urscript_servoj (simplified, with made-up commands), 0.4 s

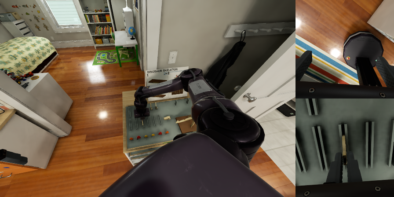R joints 70 51 -103 89 -61 -12 156, 452 -275 883, 0 1 -100, -49 -87 -1, 7. L joints 147 53 -135 117 -80 29 144, 420 276 1220, 0 0 -100, 0 -100 0, 110. Torso joints 878. Base. Head -40 48. Camera 116 -51 1587, 51 -43 -75, -64 -77 0
right: servoj([1.2199, 0.8884, -1.7919, 1.5541, -1.0598, -0.2090, 2.7190])
right: rq_move(238)
left: servoj([2.5590, 0.9306, -2.3552, 2.0492, -1.3924, 0.5013, 2.5114])
left: rq_move(0)
set_torso([0.878])
set_base([0.000, 0.000, 0.0000])
set_head([-0.6967, 0.8385])

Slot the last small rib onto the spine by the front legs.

right: servoj([1.2328, 0.9006, -1.7836, 1.5728, -1.0798, -0.2073, 2.7264])
right: rq_move(255)
set_base([0.000, 0.000, 0.0002])
set_head([-0.6957, 0.8385])
